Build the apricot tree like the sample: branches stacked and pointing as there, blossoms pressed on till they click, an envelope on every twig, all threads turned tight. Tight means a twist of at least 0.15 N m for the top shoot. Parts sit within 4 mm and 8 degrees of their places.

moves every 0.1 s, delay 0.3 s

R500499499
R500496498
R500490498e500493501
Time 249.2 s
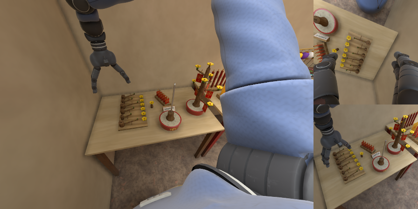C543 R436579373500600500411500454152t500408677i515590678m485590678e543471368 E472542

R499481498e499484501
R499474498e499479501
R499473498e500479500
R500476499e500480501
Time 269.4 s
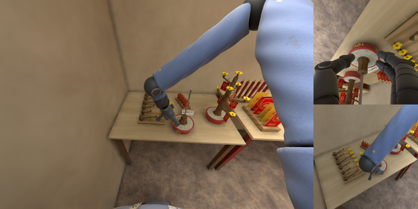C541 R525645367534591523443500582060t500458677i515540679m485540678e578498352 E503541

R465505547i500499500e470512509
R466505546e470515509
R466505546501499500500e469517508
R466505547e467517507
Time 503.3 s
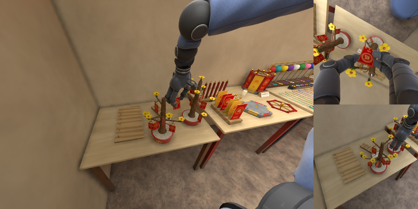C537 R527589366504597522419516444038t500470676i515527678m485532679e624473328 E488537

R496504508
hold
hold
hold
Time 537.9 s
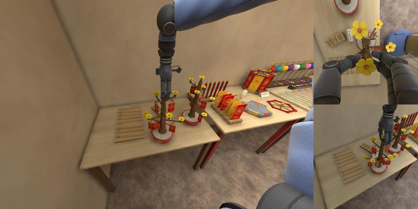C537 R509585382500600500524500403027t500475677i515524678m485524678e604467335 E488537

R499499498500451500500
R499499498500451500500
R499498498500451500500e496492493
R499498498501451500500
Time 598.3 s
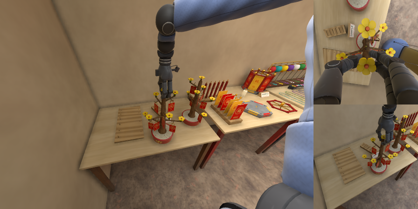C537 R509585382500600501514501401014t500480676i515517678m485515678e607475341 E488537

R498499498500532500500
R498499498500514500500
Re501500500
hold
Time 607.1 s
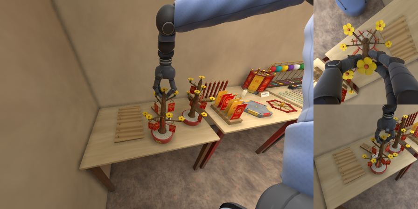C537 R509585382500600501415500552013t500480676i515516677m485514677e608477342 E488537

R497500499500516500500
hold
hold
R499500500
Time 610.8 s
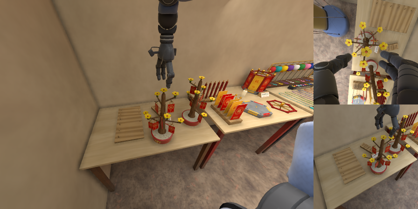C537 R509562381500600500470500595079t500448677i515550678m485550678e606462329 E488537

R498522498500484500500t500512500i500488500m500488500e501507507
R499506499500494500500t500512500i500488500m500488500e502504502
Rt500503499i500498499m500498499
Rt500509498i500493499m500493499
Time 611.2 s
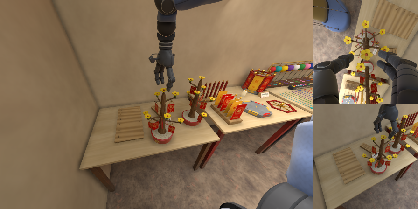C537 R509570381501600500452500588059t500459677i515540678m485540678e605464331 E488537

Rt500502500i500499500m500499500
Rt500507499i500494499m500494499
Rt500499501i500498501m500498501
Rt500505499i500496499m500496499
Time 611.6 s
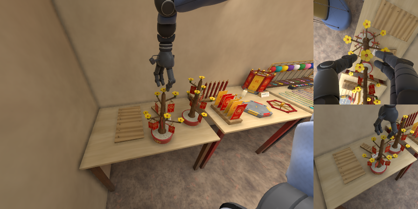C537 R509570381501600501451500587043t500467676i515533677m485533678e605464331 E488537

Rt500498501i500500501m500500501
hold
hold
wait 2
R499508499
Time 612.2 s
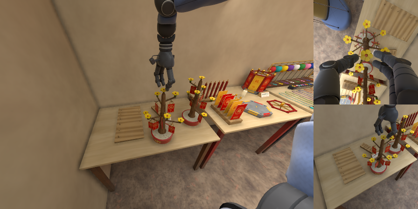C537 R509570381501600501451500587041t500468677i515531678m485531678e605464331 E488537

R499517499
R500523499
R500524499e503512511
R499523498e502511510
R499520498e502510509
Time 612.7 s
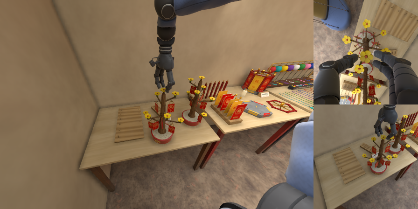C537 R509575381501600501451500587042t500467677i515531678m485531678e605467334 E488537

R499512498
R499503499
hold
hold
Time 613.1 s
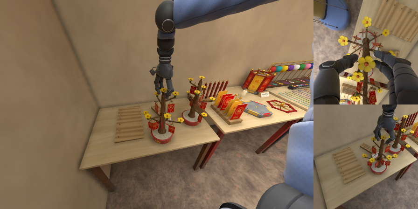C537 R509585381501600501451500587042t500467677i515531678m485531678e605470337 E488537

R499500499t500505500i500495500m500494500
R499501499
Rt500505500i500494500m500494500
Rt500505500i500494500m500494500
Rt500505500i500494500m500494500
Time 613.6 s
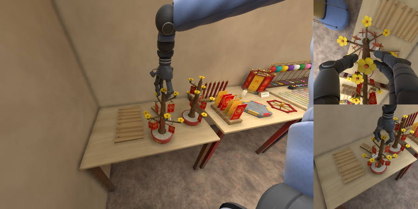C537 R509585381501600501451500587037t500470677i515529678m485529678e605471338 E488537

Rt500505500i500494500m500494500
Rt500505500i500494500m500494500
Rt500505500i500494500m500494500
Rt500500499i500494500m500494500
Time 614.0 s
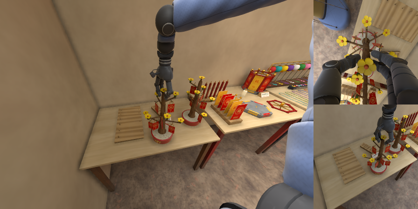C537 R509585381501600501451500587023t500476677i515522678m485521678e605471338 E488537

Rt500501499i500499499m500498499
Rt500506498i500497498m500496498
R500499498t500512497i500494497m500493497
Rt500514495i500491497m500490496
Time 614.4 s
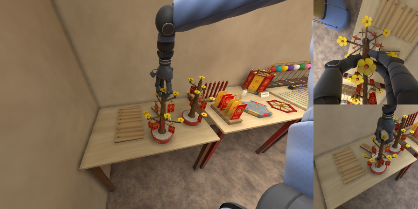C537 R509585381501600501451500587017t500478677i515517678m485517679e605471338 E488537

hold
R499499499t500517493i500486495m500485494
R499500499t500522490i500483493m500482492
R499501499i500483493
Rt500523490
R499501499500494500500
R499501499500483500500t500522490
R499501499500475500500e499498498
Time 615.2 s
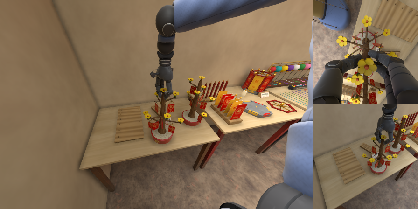C537 R509586381500600501451499587012t500481676i515516678m485516678e606471338 E488537

R499500499500471500500
R499500499500470499500
R499500499500471499500e497497499
R499500499500471500500
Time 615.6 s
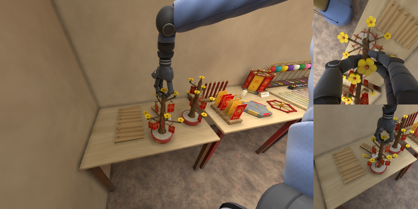C537 R509586381500600501430499572012t500481676i515516678m485515677e605469337 E488537

R499501499500470500500e499496498
R498500499500466500500
R498500499500458499500e495494496
R498500499500451499500
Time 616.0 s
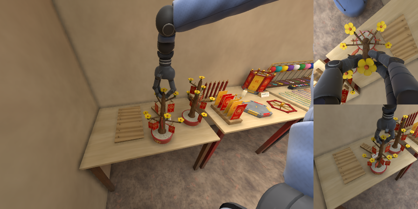C537 R509586381500600501407500537012t500481676i515516678m485515677e604467336 E488537

R498500499500449500500e495492495
R498500499500450500500
R498500498500449500500e494492495
R498500498500449499500
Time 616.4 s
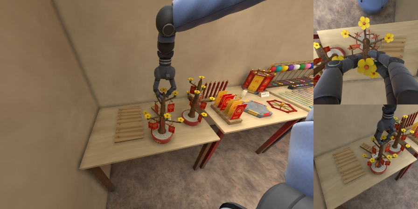C537 R509585382501600501403501477012t500481676i515515677m485515677e602464333 E488537

R498500498500450499500e493492494
R498500498500450500500
R498500497500449500500e494492494
R498499497500449500500
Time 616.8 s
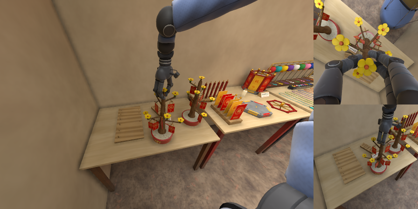C537 R509586382501600501443501418012t500481676i515515677m485515677e599460330 E488537

R498499497500450499500e491491494
R498499497500449499500
R498499497500449500500e492491493
R499499497500449500500
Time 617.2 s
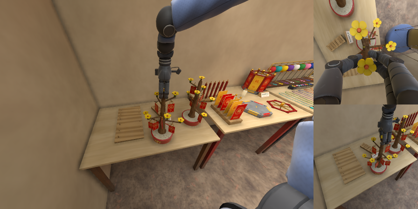C537 R508586382500600501512501401012t500480676i515515677m485515677e596456327 E488537

R499499497500449500500e491491492
R499499497500459500500
R499499497500478500500
hold
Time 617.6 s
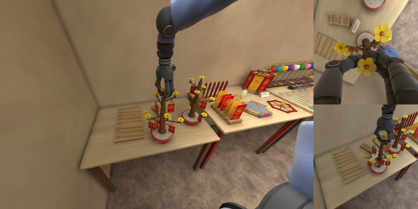C537 R508585382500600501575500434012t500481676i515515677m485515677e592451323 E488537

hold
Rt500518492i500487495m500487495e503504505
R499498497t500507497i500495498m500495498e506507507
R500494497t500499500i500501500m500501500e509508507
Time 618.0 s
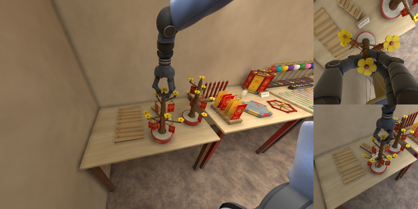C537 R508585382500600501591500458012t500481676i515515677m485515677e592450322 E488537

R499490497t500498500i500502500m500502500e509508505
R499486498t500498500i500503500m500503500e509506503
R499484498t500497500i500504500m500504500e508505502
R499480499t500489500i500512500m500513500e510507504
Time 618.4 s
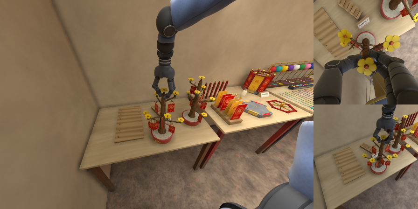C537 R508585381500600501591500458016t500478677i515516678m485516678e595453324 E488537

R499476499t500482500i500520500m500520500e512509505
R499471499t500476500i500525500m500526500e513512507
R499469499t500481500i500522500m500522500e512512508
R499472499e506506503
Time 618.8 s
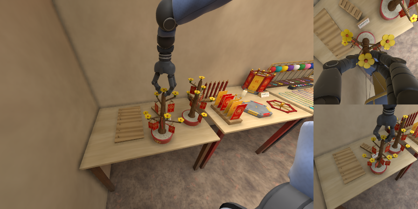C537 R508577381500600501591500458032t500471677i515525678m485525678e599455325 E488537

R499477498
R498482498
R499488498
R499495499
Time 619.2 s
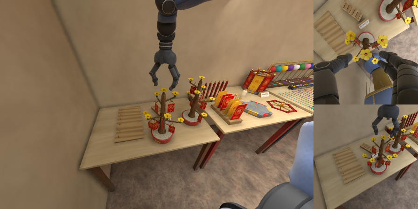C537 R508567381500600501591501458076t500450677i515548678m485548678e602457326 E488537

hold
hold
hold
R499502499500517500500t500504500i500496500m500496500
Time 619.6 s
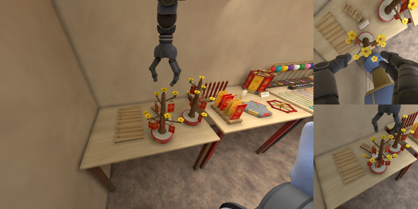C537 R508562381500600501591500458079t500448677i515550678m485550678e602456324 E488537

R499506499500535500500t500512500i500488500m500488500
R499509500500542500500t500512500i500488500m500488500e505512512
R500508500500543500500t500512500i500488500m500488500e504511510
R499508498500543500500t500502499i500499500m500499500e505512511
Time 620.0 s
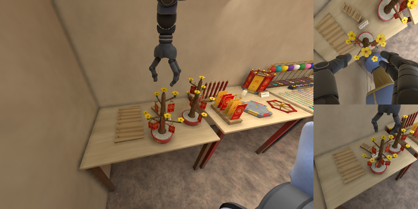C537 R508563382500600501583500444075t500450677i515548678m485548678e603458326 E488537

R499508498500542500500t500510498i500493499m500493499e505514512
R499508499500542500500t500505500i500495500m500495500e504513512
R499508500500540500500m500496500e504512511
R499504499501525500500t500503500i500497500m500497500e503508507
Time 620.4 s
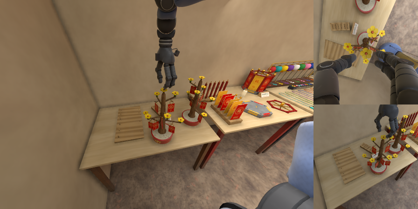C537 R508567382500600500533500406053t500462676i515537678m485537678e604462330 E488537

Rt500513497i500491498m500490498
R499498498500501500500t500499500i500499500m500499500
Rm500502501
Ri500504501
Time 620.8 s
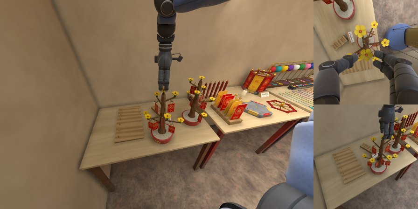C537 R508570382500600501489501401042t500468676i515532678m485532678e605465333 E488537

hold
hold
hold
hold
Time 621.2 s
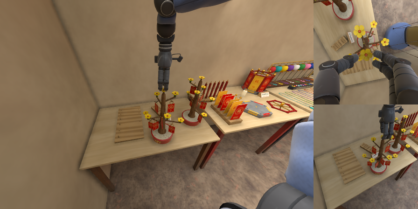C537 R508570382500600501488501401041t500467676i515531678m485531678e605465333 E488537

hold
R500508499t500501500i500499500m500498500
R500518499t500509498i500494499m500493498
R500523499t500502500i500499500m500498500
R499523499t500509497i500492498m500492498
R499524498t500515495i500487497m500487497e501511510
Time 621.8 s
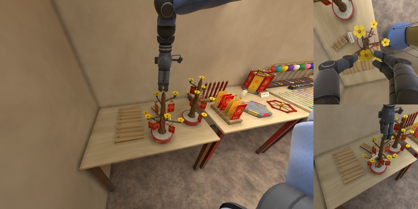C537 R508574382500600500488501401037t500470676i515530678m485529678e606467335 E488537

R499522499t500497502i500501501m500502501
R499513498
Rt500488504
Rt500496501
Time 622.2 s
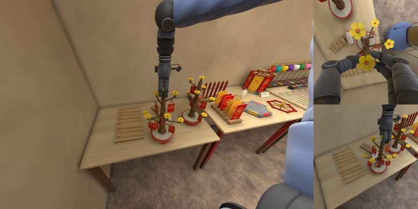C537 R508584382500600501488501401018t500480673i515521676m485520676e606471338 E488537

hold
Rt500502499i500499500m500499500
Rt500505498i500497499m500496499
R499498499t500501500i500499500m500499500
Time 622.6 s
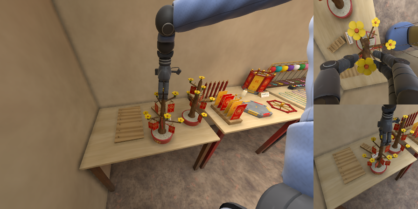C537 R508585382500600501488501401036t500469677i515528678m485528678e606472339 E488537

Rt500505499i500497499m500496499
R499499499t500509497i500493498m500493498
R500505499t500500501i500500501m500501500
R500512499m500503501
R499516499
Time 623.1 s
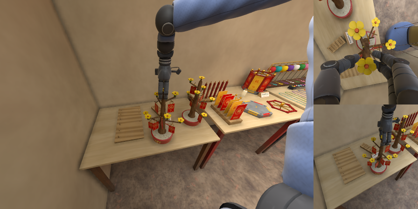C537 R508585382500600501488501401029t500474676i515525677m485525677e606472339 E488537

R499515499i500502500
R499511499t500499500
R499505499
R499501499
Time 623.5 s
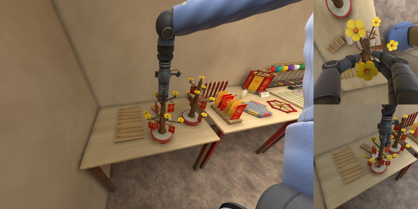C537 R508591382500600500488501401030t500473677i515526678m485526678e606476342 E488537

hold
hold
hold
R499499498t500506500i500495500m500495500
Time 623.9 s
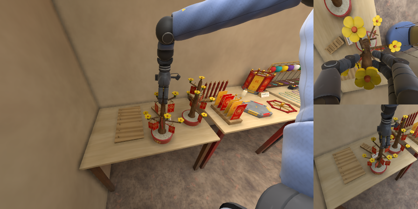C537 R509594382500600501488501401032t500472677i515527678m485526678e606477343 E488537

hold
R499499499t500506500i500495500m500495500
Rt500506500i500495500m500495500
Rt500506500i500495500m500495500
R499499498500499500500t500500499i500495500m500495500
R499499498500494500500t500504498i500498499m500498499
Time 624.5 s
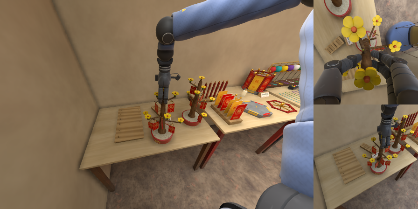C537 R508594382500600501488501401020t500478677i515522678m485521678e606477343 E488537

R499499499500488500500t500510496i500494498m500495498e498498498
R499499499500485500500t500516494i500491496m500492496
R499499498500486500500t500516494i500490496m500491496
R500499498500491500500t500516494i500489496m500491497
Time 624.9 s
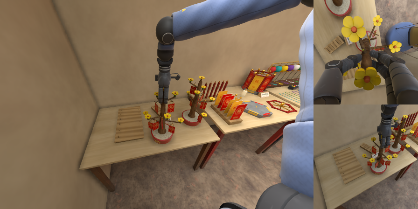C537 R508594382500600500494500400017t500479677i515519678m485519678e606476342 E488537

hold
hold
R499498498t500511496i500492498m500493498
R499496498t500504499i500497499m500498499
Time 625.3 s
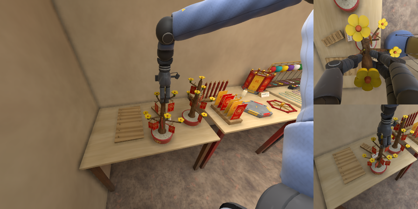C537 R508593382500600500510500401015t500481677i515519678m485518677e605475342 E488537

R499490498t500499500i500501500m500501500
R499484498t500498500i500502500m500502500
R499480499t500497499i500503499m500503499
R499481499t500497499i500504499m500504499
R499487499t500497500i500503500m500503500
